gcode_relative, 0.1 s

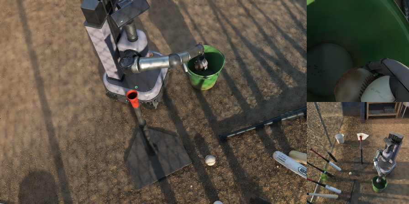R 451 172 215, -43 2 -90, 89 -13 -43, 61, tips 13 2 105, 17 75 105, 3 76 105, -11 73 103. Camera 696 -1018 2029, -23 39 -89, 94 33 -10

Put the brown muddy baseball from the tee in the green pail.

G91 G1 X0.0 Y0.0 Z-9.8 A0.0 B0.0 C0.0 S46.4
